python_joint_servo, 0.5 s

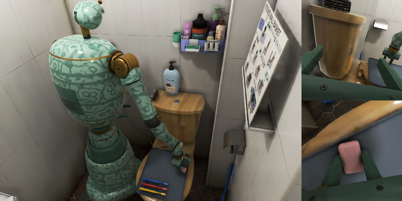R joints -1 28 -15 35 43 -29 -99, 158 -506 21, 2 -18 -98, -100 -7 0, 37. L joints -12 2 -14 64 140 -71 55, 262 5 236, 46 -89 0, -89 -46 -2, 106. Torso joints 325. Base. Camera -608 -885 1228, 64 49 -60, 56 -83 -7
right.servo_j([-0.012, 0.490, -0.267, 0.608, 0.747, -0.512, -1.735])
right.gripper.move(0.037)
left.servo_j([-0.203, 0.037, -0.253, 1.123, 2.448, -1.239, 0.953])
left.gripper.move(0.106)
torso.move(0.325)
base.move(0.000, 0.000, 0.000)

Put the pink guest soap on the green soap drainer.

right.servo_j([-0.161, 0.462, -0.139, 0.982, 0.562, -0.796, -1.361])
right.gripper.move(0.001)
left.servo_j([-0.202, 0.037, -0.253, 1.122, 2.449, -1.239, 0.953])
